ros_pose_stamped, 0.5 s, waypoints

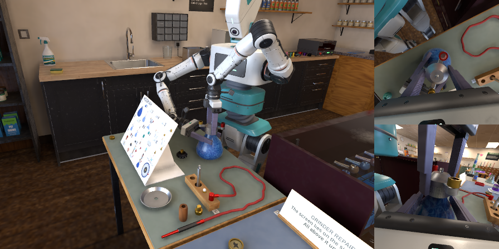R 301 75 101, -26 95 -14, 96 26 0, 86. L 306 53 147, 0 1 -100, 52 85 0, 73. Base. Camera 1171 797 687, -62 -66 -42, -74 67 3
right_pose: {position: {x: 0.3007, y: 0.0747, z: 0.1007}, orientation: {x: -0.459, y: -0.601, z: -0.396, w: 0.520}}
right_gripper: {position: 0.0858}
left_pose: {position: {x: 0.3064, y: 0.0530, z: 0.1473}, orientation: {x: -0.272, y: -0.962, z: -0.002, w: 0.002}}
left_gripper: {position: 0.0733}
base: {forward: 0.0000, left: 0.0000, turn_left: 0.000}

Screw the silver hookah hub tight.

right_pose: {position: {x: 0.3010, y: 0.0745, z: 0.0976}, orientation: {x: -0.461, y: -0.602, z: -0.395, w: 0.518}}
right_gripper: {position: 0.0809}
left_pose: {position: {x: 0.3069, y: 0.0535, z: 0.1472}, orientation: {x: -0.410, y: -0.912, z: -0.002, w: -0.001}}
left_gripper: {position: 0.0615}
base: {forward: -0.0001, left: 0.0000, turn_left: 0.000}
